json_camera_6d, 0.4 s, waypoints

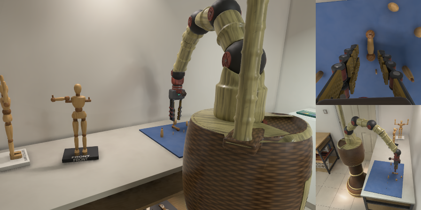R 112 77 1503, -4 97 22, 88 -8 47, 35. Base. Camera 1341, 3 -97 -24
{"arm": {"position": [0.112, 0.077, 1.503], "rotation": [-0.479, -0.212, 0.852, 0.877, -0.077, 0.474], "gripper": 0.035}, "base": [0.000, 0.000, 0.000]}

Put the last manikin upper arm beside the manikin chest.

{"arm": {"position": [0.114, 0.120, 1.516], "rotation": [-0.476, -0.221, 0.851, 0.879, -0.090, 0.468], "gripper": 0.035}, "base": [0.000, 0.000, 0.000]}
